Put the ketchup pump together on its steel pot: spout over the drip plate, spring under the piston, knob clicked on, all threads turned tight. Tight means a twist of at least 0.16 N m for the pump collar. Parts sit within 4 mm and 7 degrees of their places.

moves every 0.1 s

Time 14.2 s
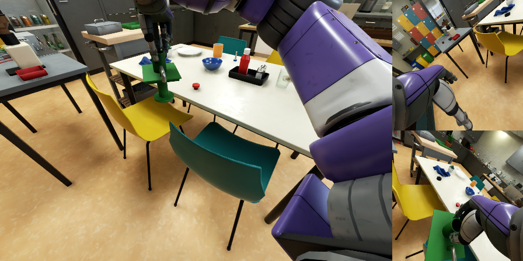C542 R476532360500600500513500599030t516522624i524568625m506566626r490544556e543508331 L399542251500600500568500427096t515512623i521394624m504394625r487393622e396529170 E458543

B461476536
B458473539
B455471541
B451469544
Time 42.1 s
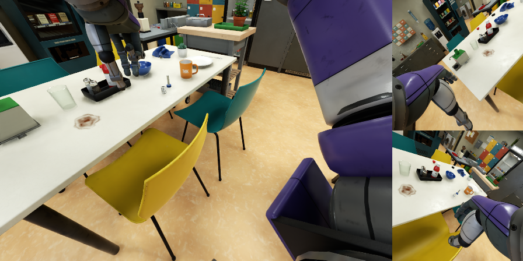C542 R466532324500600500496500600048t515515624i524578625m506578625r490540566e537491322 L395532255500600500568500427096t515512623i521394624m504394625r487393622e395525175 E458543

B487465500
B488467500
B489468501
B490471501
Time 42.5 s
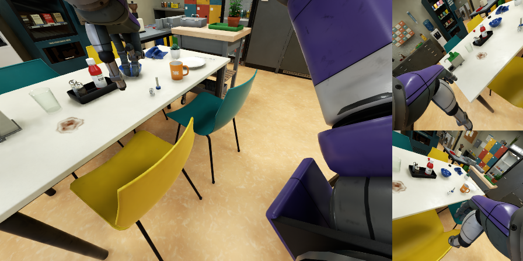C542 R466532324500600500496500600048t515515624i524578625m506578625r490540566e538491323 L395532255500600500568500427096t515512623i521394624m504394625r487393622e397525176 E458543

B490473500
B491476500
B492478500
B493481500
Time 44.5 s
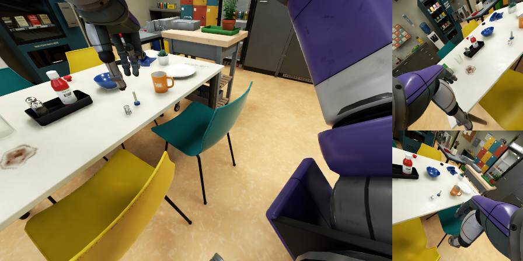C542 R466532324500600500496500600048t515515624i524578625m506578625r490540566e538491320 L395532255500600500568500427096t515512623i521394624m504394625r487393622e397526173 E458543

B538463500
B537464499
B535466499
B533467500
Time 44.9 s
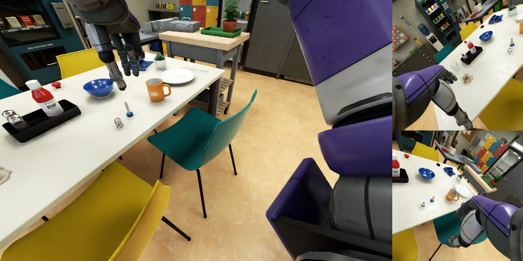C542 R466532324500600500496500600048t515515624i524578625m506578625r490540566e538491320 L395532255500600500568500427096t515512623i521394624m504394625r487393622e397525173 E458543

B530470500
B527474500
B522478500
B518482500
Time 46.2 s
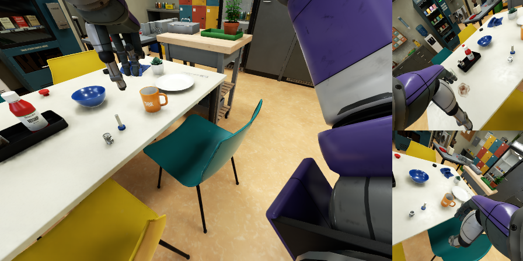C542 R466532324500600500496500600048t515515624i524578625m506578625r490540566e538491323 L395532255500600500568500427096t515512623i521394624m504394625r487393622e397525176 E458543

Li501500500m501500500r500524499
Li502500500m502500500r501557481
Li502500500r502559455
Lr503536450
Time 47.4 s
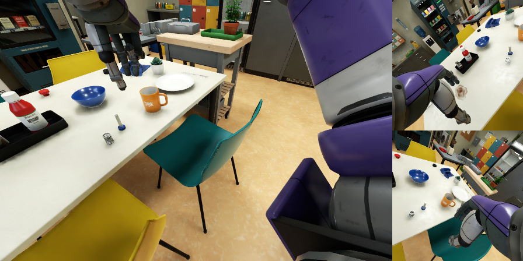C542 R466532324500600500496500600048t515515624i524578625m506578625r490540566e538491323 L397536261500600500566500425076t515500624i523410626m506406625r490460567e396527181 E458543

L514524540500505500500t500488500i500511500m500512500
L514525541500505500500t500487500i500511500m500512500
L515527543500505500500t500488500i500506500m500512500
L515526542501505500500i500505500m500505500e503509533
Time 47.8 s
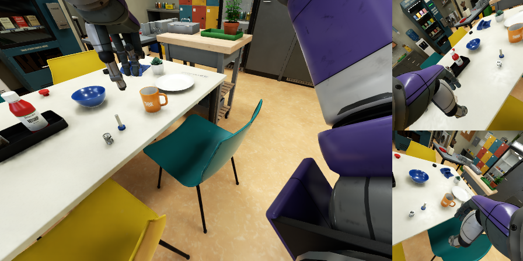C542 R466532324500600500496500600048t515515624i524578625m506578625r490540566e538491323 L403547279500600499560499420046t515484624i523423626m506422625r490460567e395532196 E458543

L515526542501505500500t500498500i500503500m500505500e504509531
L514526541501505500500t500501500i500501500m500501500
L514527542500505500500t501487498i500507499m500508498r500500498
L514526543500505500500t500498500i500501500m501501500r500500499
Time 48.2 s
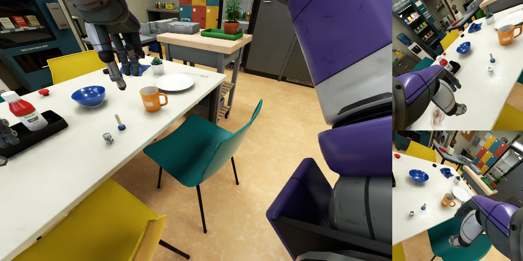C542 R466532324500600500496500600048t515515624i524578625m506578625r490540566e538491323 L409558297501600499554499416037t515479624i523427625m506427625r490460566e398536210 E458543

L515525542501505501500
L515527542501505501500
L514526542501505500500m500499500
L515527543501505500500e518508532
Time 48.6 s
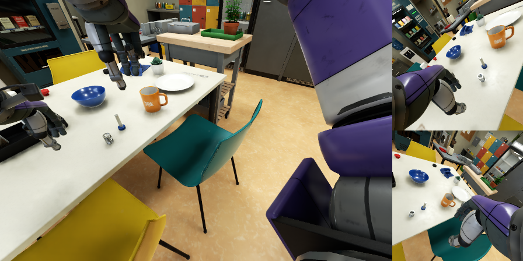C542 R466532324500600500496500600048t515515624i524578625m506578625r490540566e538491323 L414568313500600499548499412037t515479624i523427626m507427625r491460565e404541225 E458543

L514525542501505500500
L514524541501505500500
L513523538501504500500
L511521534501503500500
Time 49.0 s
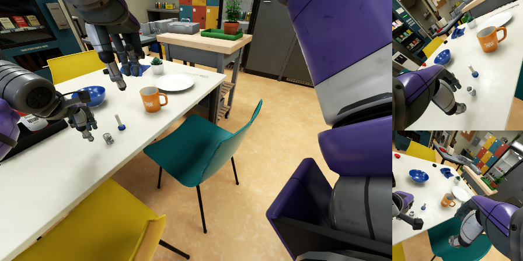C542 R466532324500600500496500600048t515515624i524578625m506578625r490540566e538491323 L421581334500600499541499409038t515480624i523427626m507427625r491460566e413544239 E458543

L507515524501503500500
L504509514
L502503506
hold
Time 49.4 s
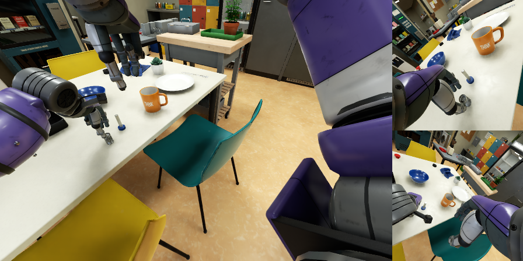C542 R466532324500600500496500600048t515515624i524578625m506578625r490540566e538491323 L424585341500600500538500408038t515480624i523427626m507427625r491460566e419546245 E458543

hold
hold
hold
L499505500t500498500i500501500
L499509500t500494499i500503499m500502499r500500499
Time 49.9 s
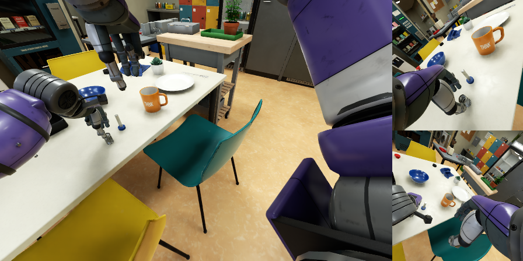C542 R466532324500600500496500600048t515515624i524578625m506578625r490540566e538491323 L423586341500600500538500408036t515479624i523428626m507427625r491460565e419546245 E458543

L499513499t500498500i500502500m500502500r500500501
L499513499t500498500i500502500r499500500
L500512500t500495499i500503500m500503500r499500498
L500510500t500501500i501500500m500501500r500500501
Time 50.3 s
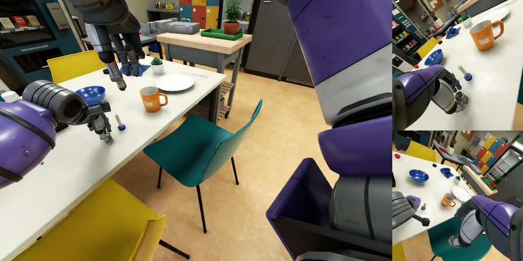C542 R466532324500600500496500600048t515515624i524578625m506578625r490540566e538491323 L423591341500600500538500408028t515474624i523431625m507430625r490460564e419549244 E458543

L500506500i500499500r500500501
hold
hold
Lt500498500i500503500m500502500
Lt500496500i500505500m500504500
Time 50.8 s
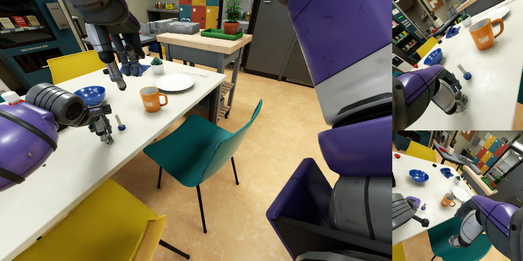C542 R466532324500600500496500600048t515515624i524578625m506578625r490540566e538491323 L423592341500600500538500408030t515476624i524431625m507431625r490460566e419550244 E458543

Lt500496500i500505500m500504500
Lt500496500i500505500m500504500
Lt500497500i500505500m500504500
Lt500497500i500505500m500504500
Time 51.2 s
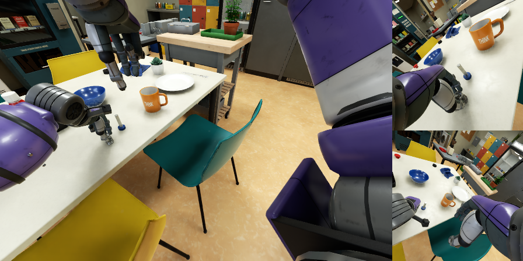C542 R466532324500600500496500600048t515515624i524578625m506578625r490540566e538491323 L423592341500600500538500408021t515472624i524436626m507435625r490460566e419550244 E458543

Lt500501500i500503500m500504500
Lt500498500m500501500
Lt501492498i500502499m500501499r500500498
Lt501489498i499503499m500502499r500500497
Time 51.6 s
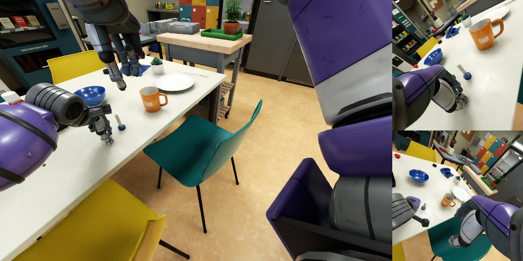C542 R466532324500600500496500600048t515515624i524578625m506578625r490540566e538491323 L423592341500600500538500408020t515472624i524438626m507437625r490460566e419550244 E458543

Lt501491498
Lt500492498i499505498m499505498r500500497
Lr500500497
hold
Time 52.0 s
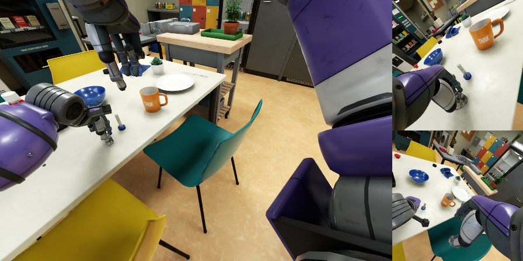C542 R466532324500600500496500600048t515515624i524578625m506578625r490540566e538491323 L423592341500600500538500408018t515471624i524438625m506437625r490460561e419550244 E458543

Lm500504499r500499497
Rt500503500i500497500m500497500 L500499500
Rt500508500i500492500m500491500 L500492499e497492500
Rt500502500i500497500m500497500 L499483498t501491498r500499497
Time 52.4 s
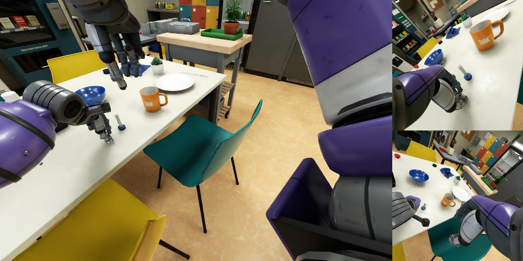C542 R466532324500600500496500600038t515520624i524573625m506573626r490540566e538491323 L423590341500600500538500408018t515471624i524439625m506437625r490459558e419549244 E458543

Rt501507499i500497499m500497499r500500499 L494474489
Rt500501500i500498500m500497500r500499500 L490467480
Rt500503500i500496500m500495500r500500501 L486464472
R499501500t500502500i500496500m500496500r500500501 L484463467
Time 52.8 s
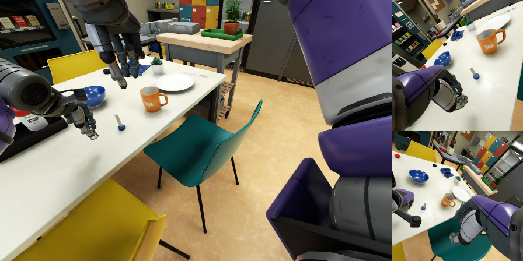C542 R466532324500600500496500600032t515523624i524570625m506569625r490540566e538491323 L419576331500600501539501408018t515471624i524439625m506437625r490458556e412543238 E458543

R496505504500498500500t500504500i500496500m500496500 L483464465
R491510508500495500500i500497500 L482464465
R485518515500492500500t500499500i500501500m500499500 L483464465e482481472
R479525520500489500500t501508498i499496499m500496498r500500498 L483463465
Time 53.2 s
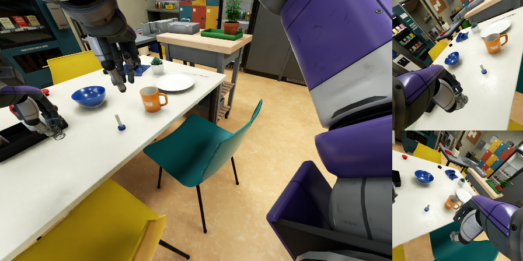C542 R462536328500600500490500599026t515525624i524567625m506566625r490540566e537494325 L412562318500600501539501408018t515471624i524439625m506437625r490458556e403537225 E458543

R475530523500487500500t500501500i500499500m501500500r500500499 L483464465499500500500
R472533526500485500500t500503500m500498500 L482463465
R472533526500485500500t500509498i500496499m500496499r500500498 L482464466
R472534526500484501500t500501500i500499500m499500500r500500501 L482463465
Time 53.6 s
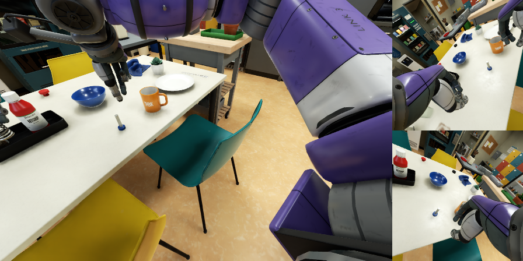C542 R449552339501600499466501594015t515533623i523564624m506562624r490540564e533503328 L404544300500600500539500408018t515471624i524439625m506437625r490458556e399530214 E458543

R472533525501485501500t500496501i500501501m500503501 L485466468
R472533526501485501500i500503501e487520504 L486470472
R472533526500485501500e484518502 L489478479
R472534526500485501500 L493486486e499491491
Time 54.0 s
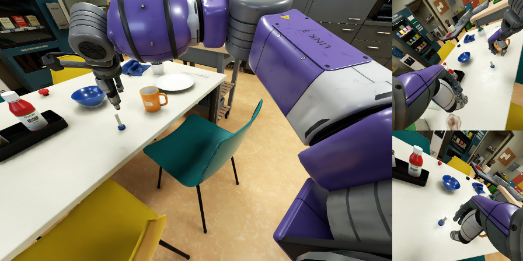C542 R437566350501600499446501584024t515527624i523566625m506566625r490540566e527511330 L399533289500600500538500408018t515471624i524439625m506437625r490458556e397525205 E458543

R474531524500486501500 L497493494
R477526522501488501500 L499497498
R483522516500491501500
R488512509500494501500
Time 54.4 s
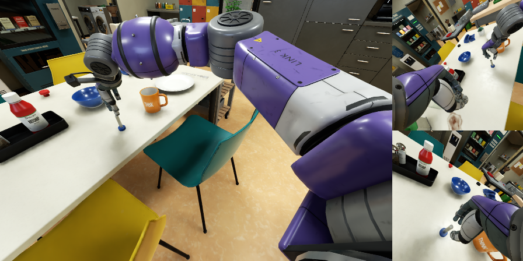C542 R429577358501600499434501575024t515527624i523566625m506566625r490540566e520520329 L398533288500600500538500408018t515471624i524439625m506437625r490458556e396525204 E458543

R494505504
hold
hold
hold
R500505501
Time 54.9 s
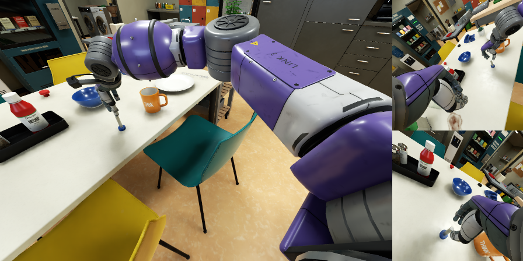C542 R427578359500600500433500574024t515527624i523566625m506566625r490540566e518521329 L398533289500600500539500408018t515471624i524439625m506437625r490458556e396525204 E458543

R500511501t500505499i500498499m500498499r500500499
R500515500t500502500i500498500m500498500r501500500
R500516500t500503500i500499500m500499500r500500499
R500516500t500505499i500498500m500497499r500500498
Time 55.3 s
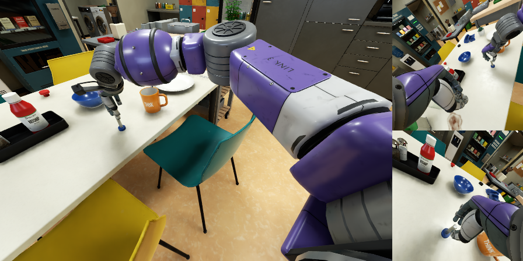C542 R427583359500600500433500574020t515530624i523565625m506565625r490540566e518524329 L398533289500600500539500408018t515471624i524439625m506437625r490458556e396525204 E458543

R500515500t500500501i500499500m500499500r500500501
R500513500t500501500i500499500m500499500r500500501
R500511500t500498501m500501501
R500507500
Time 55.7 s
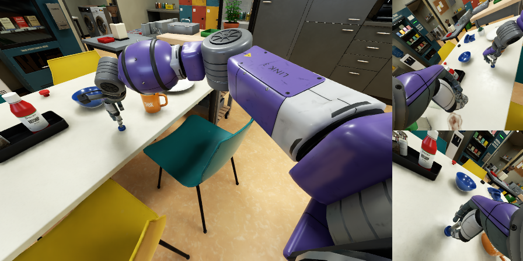C542 R427589359500600500433500574017t515531624i523563625m506563625r490540566e517527329 L398533289500600500539500408018t515471624i524439625m506437625r490458556e396525204 E458543

hold
Rt500499500
Rt500504500i500498500m500497500
Rt500506500i500496500m500495500
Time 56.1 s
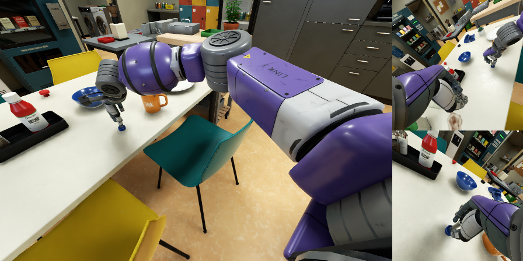C542 R427590359500600500433500574015t515532625i523562625m506562626r490540566e517527329 L398533289500600500539500408018t515471624i524439625m506437625r490458556e396525204 E458543

Ri500496500m500494500
Rt500505500i500496500m500494500
Rt500505500i500496500m500494500
Rt500503500i500495500m500494500
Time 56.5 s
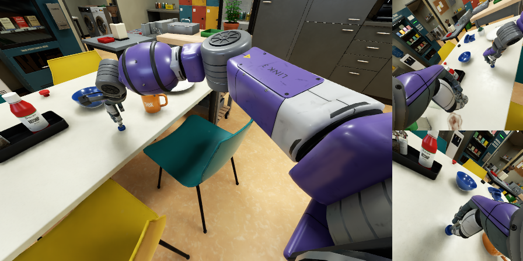C542 R427590359500600500433500574005t515537625i524558626m506556626r490540566e517527329 L398533289500600500539500408018t515471624i524439625m506437625r490458556e396525204 E458543

Rt500503499i500499500m500498499
Rt500507497i499498499m500497498r500500499
Rt500510496m500497497r500500497
Rt500510497i499496499m500496498
